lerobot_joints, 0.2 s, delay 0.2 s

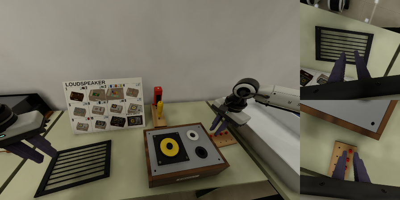R joints 91 81 -98 113 -92 83 -68, 382 -403 856, 0 1 -100, 99 16 0, 18. L joints 115 70 -107 124 -79 91 -108, 360 299 950, 0 0 -100, -33 95 0, 24. Torso joints 328. Base. Camera 154 -17 1307, 76 -15 -63, -19 -98 0
{"right_j1.pos": 91.1, "right_j2.pos": 81.1, "right_j3.pos": -98.2, "right_j4.pos": 112.6, "right_j5.pos": -92.2, "right_j6.pos": 83.1, "right_j7.pos": -67.6, "right_grip.pos": 14, "left_j1.pos": 115.3, "left_j2.pos": 70.2, "left_j3.pos": -106.9, "left_j4.pos": 124.3, "left_j5.pos": -79.1, "left_j6.pos": 91.1, "left_j7.pos": -108.0, "left_grip.pos": 19, "t1.pos": 327.6, "forward.pos": 0.0, "left.pos": 0.0, "turn_left.pos": 0.0}

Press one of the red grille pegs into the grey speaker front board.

{"right_j1.pos": 90.4, "right_j2.pos": 81.2, "right_j3.pos": -98.5, "right_j4.pos": 112.5, "right_j5.pos": -92.8, "right_j6.pos": 82.1, "right_j7.pos": -69.3, "right_grip.pos": 14, "left_j1.pos": 115.3, "left_j2.pos": 70.1, "left_j3.pos": -106.9, "left_j4.pos": 124.3, "left_j5.pos": -79.1, "left_j6.pos": 91.1, "left_j7.pos": -108.0, "left_grip.pos": 19, "t1.pos": 327.6, "forward.pos": 0.1, "left.pos": 0.0, "turn_left.pos": 0.0}
